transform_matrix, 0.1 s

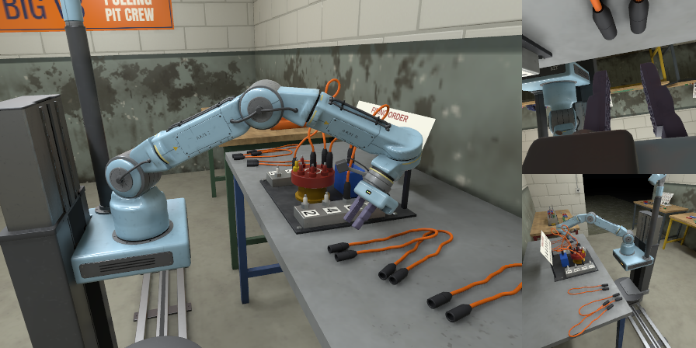R 554 -287 932, -62 -4 -78, 5 -100 1, 27. Base. Camera 196 -946 1297, 21 92 -33, 97 -23 -3
matrix: 0.783 0.054 -0.620 0.554 0.038 -0.999 -0.039 -0.287 -0.621 0.007 -0.784 0.932; gripper: 0.027
base: 0.000 0.000 0.000

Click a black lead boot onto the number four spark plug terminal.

matrix: 0.777 0.059 -0.627 0.552 0.041 -0.998 -0.042 -0.290 -0.629 0.007 -0.778 0.927
